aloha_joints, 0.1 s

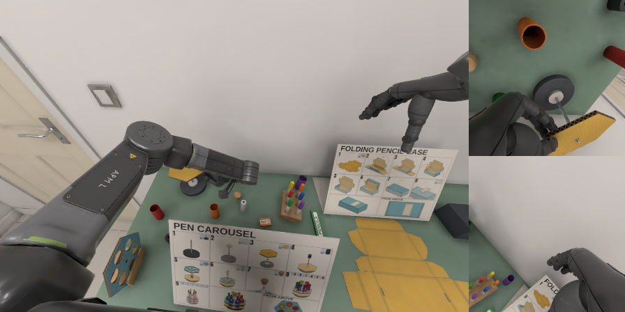R joints 88 70 -51 117 87 -92 30, 405 -301 459, 0 0 -100, 97 26 0, 96, tips 15 -12 123, 21 106 124, 4 106 125, -13 107 122, -28 104 102. L joints 82 4 -122 78 56 -97 -36, 499 166 147, 49 87 -2, 1 2 100, 2, tips 16 -38 124, 25 -54 126, 7 -55 125, -10 -43 55, -22 -42 51. Torso joints 397. Base. Head 5 46. Camera 72 4 690, 69 6 -72, 9 -100 0
[1.437, 0.078, -2.135, 1.354, 0.971, -1.700, -0.620, 0.02, 0.016, -0.038, 0.124, 0.025, -0.054, 0.126, 0.007, -0.055, 0.125, -0.010, -0.043, 0.055, -0.022, -0.042, 0.051, 1.540, 1.223, -0.898, 2.040, 1.515, -1.600, 0.527, 1.00, 0.015, -0.012, 0.123, 0.021, 0.106, 0.124, 0.004, 0.106, 0.125, -0.013, 0.107, 0.122, -0.028, 0.104, 0.102, 0.397, 0.000, 0.000, 0.000, 0.088, 0.803]

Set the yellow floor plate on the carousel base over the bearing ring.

[1.455, 0.086, -2.123, 1.372, 0.985, -1.713, -0.633, 0.00, 0.018, -0.056, 0.117, 0.022, -0.045, 0.122, 0.005, -0.048, 0.121, -0.010, -0.042, 0.056, -0.022, -0.042, 0.051, 1.540, 1.224, -0.898, 2.040, 1.515, -1.599, 0.526, 1.00, 0.015, -0.012, 0.123, 0.021, 0.106, 0.124, 0.004, 0.106, 0.125, -0.013, 0.107, 0.122, -0.028, 0.104, 0.102, 0.397, 0.000, 0.000, 0.000, 0.088, 0.802]
